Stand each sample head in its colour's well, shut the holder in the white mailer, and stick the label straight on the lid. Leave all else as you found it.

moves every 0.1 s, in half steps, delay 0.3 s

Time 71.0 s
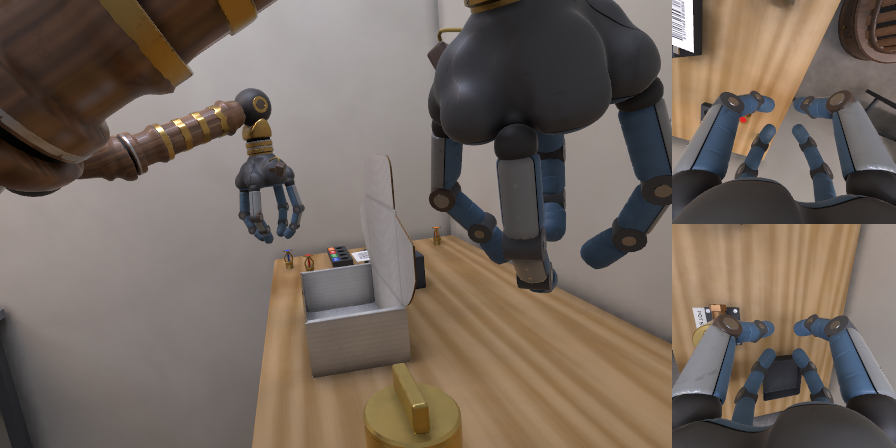C511 R539522326522594526582497442046t500467679i533500679m500533679r467500679e428495292 L460543475503600499471500404045t500533679i532500679m500468679r468500679e376491413

L492504499501500503500
L494500500
hold
hold
hold
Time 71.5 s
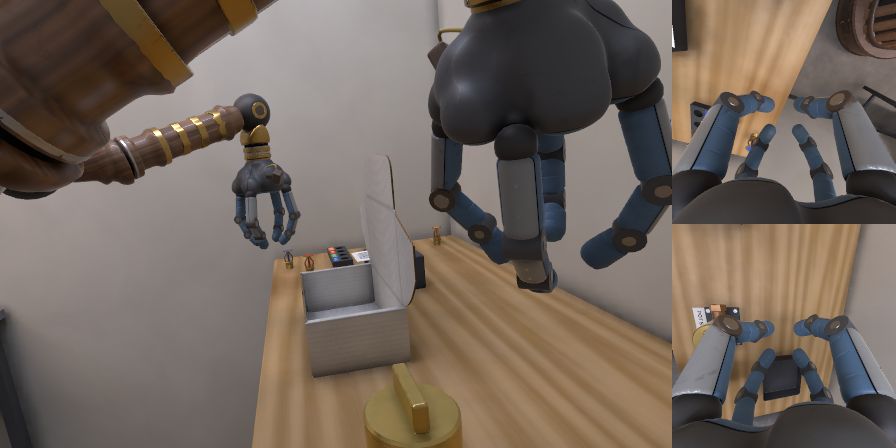C511 R539522326522594525582497442046t500467679i533500679m500533679r467500679e428495292 L457545475500600500472500404045t500533679i532500679m500468679r468500679e375491411

hold
R497498497504506501500
R495496496510514501500
R492494493514520502500e488504484
R488492492520528504500e484506478
R486490491525534506500e478508478
R483488493529538507500e475510480
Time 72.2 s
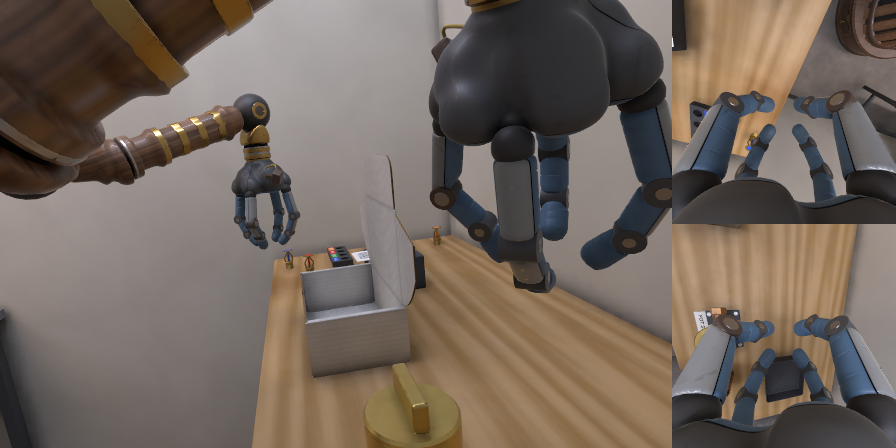C511 R539521326522593528579499438046t500467679i533500679m500533679r467500679e427495292 L457545475500600500472500404045t500533679i532500679m500468679r468500679e375491411

R480486496531538510500e473510481
R482482498531536510500e474508483
R483482501531532510500e475506488
R485482501526526510500e478504491 L498500499
R485486501520520509500e485504493
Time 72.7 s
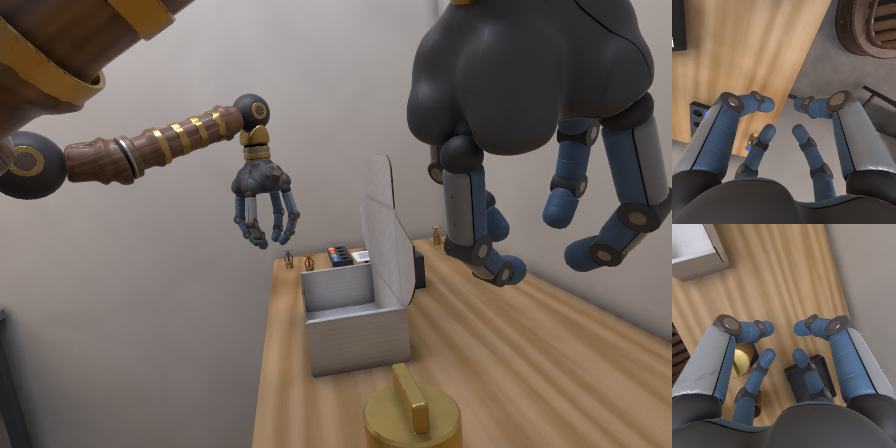C511 R536518324528587541554521419046t500467679i533500679m500533679r467500679e420498286 L457545475500600500472500404045t500533679i532500679m500468679r468500679e375491411

R491490501513514504500
R495494503506506502500
hold
hold
hold
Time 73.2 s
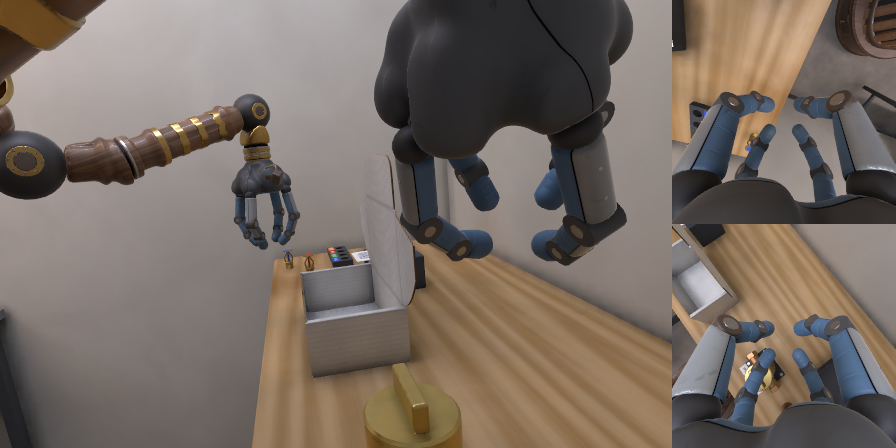C511 R532514325532579552531543415046t500467679i533500679m500533679r467500679e413499283 L457545475500600500472500404045t500533679i532500679m500468679r468500679e375491411

R496498499
hold
hold
R496498501
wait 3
B502502499
B506507496
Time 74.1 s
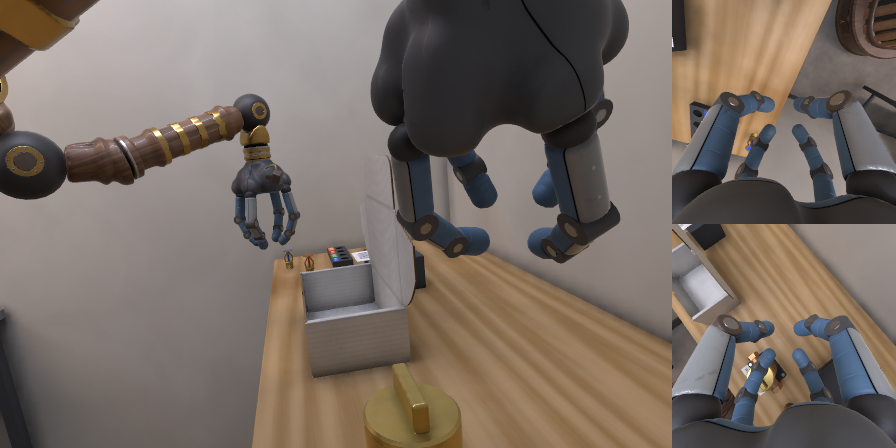C511 R532514325532579552531543415046t500467679i533500679m500533679r467500679e413499283 L457545475500600500472500404045t500533679i532500679m500468679r468500679e375491411

B511514491
B517521487
B523527483
B527533480
B531538477
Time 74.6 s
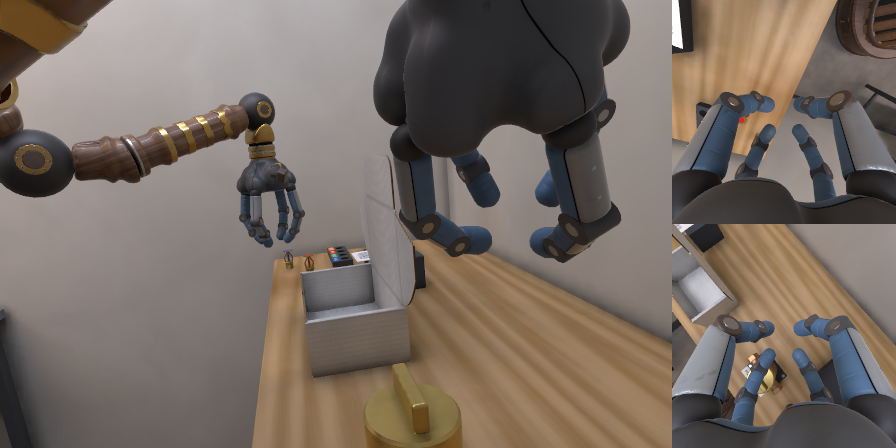C511 R533514326533579552529544415046t500467679i533500679m500533679r467500679e413499286 L461545477500600501470501405045t500533679i532500679m500468679r468500679e377491415

B536542474
B539545471
B541548469
B543550468
B544551467
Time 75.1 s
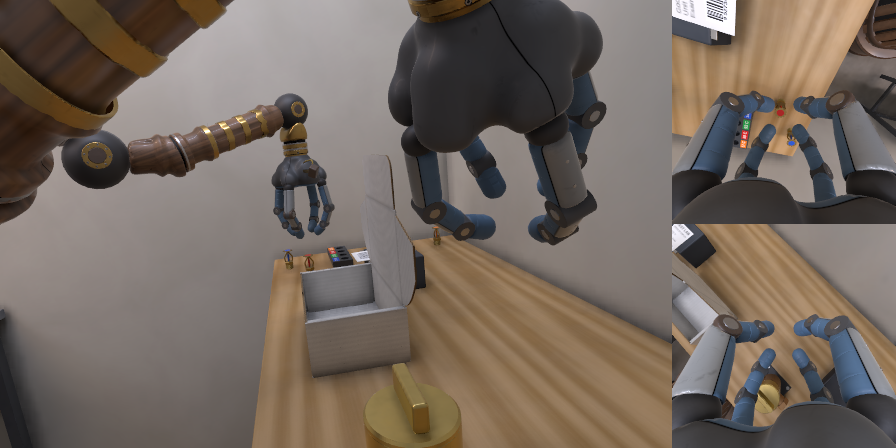C511 R538514336538579548522543413046t500467679i533500679m500533679r467500679e415499305 L479545493500600500461500408045t500533679i532500679m500468679r468500679e390491436

B544551467
B543551468
B542550469
B540547470
B537543472
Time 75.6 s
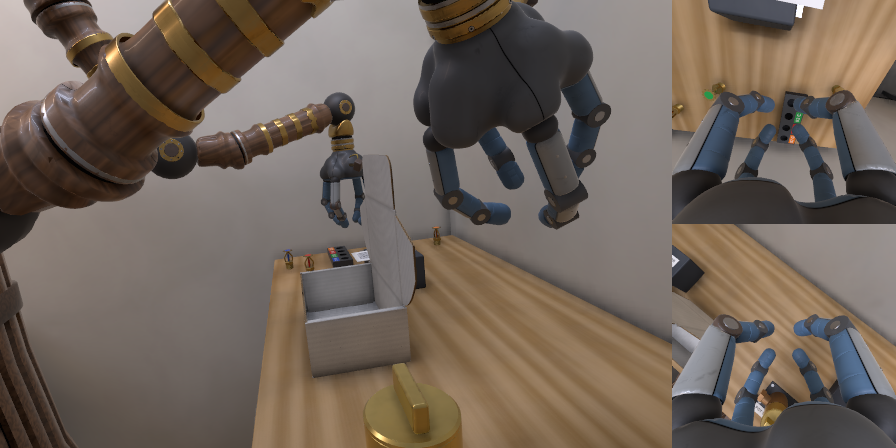C511 R546514347543579544512543411046t500467679i533500679m500533679r467500679e421499332 L506546509500600500451500413045t500533679i532500679m500468679r468500679e412491465

B534540475
B530535478
B525530481
B519524485
B514517489
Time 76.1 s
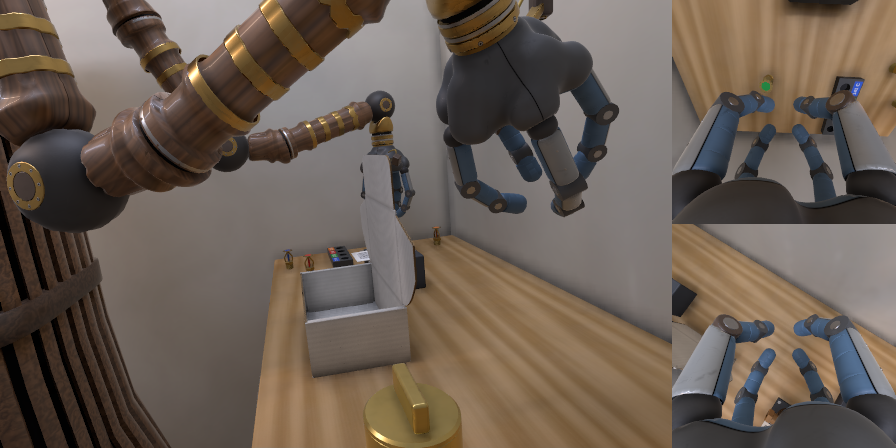C511 R556514357548579538501543410046t500467679i533500679m500533679r467500679e429499356 L535546523500600500441500419045t500533679i532500679m500468679r468500679e435491489

B509510493
B504504497
hold
hold
hold
